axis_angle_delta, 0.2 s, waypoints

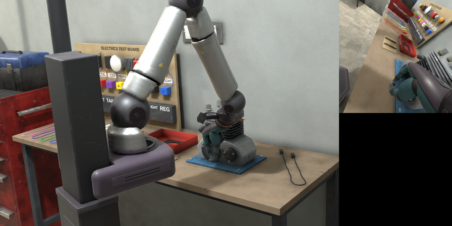R 393 73 874, 0 0 -100, 8 100 0, 5, tips 15 32 124, 16 59 125, 7 45 63, -10 42 56, -22 42 51. Base. Camera -523 -1169 1451, 50 82 -26, 84 -54 -7

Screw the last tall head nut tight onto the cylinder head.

position: 0.0 0.0 13.0; rotation: 0.00 0.15 -0.99 1.1; gripper: 0.0; thumb: 0.1 1.0 -0.3; index: 0.2 -1.0 -0.3; middle: 0.0 0.0 0.0; ring: 0.0 0.0 0.0; little: 0.1 -0.1 0.0
base: 0.0 0.1 0.0
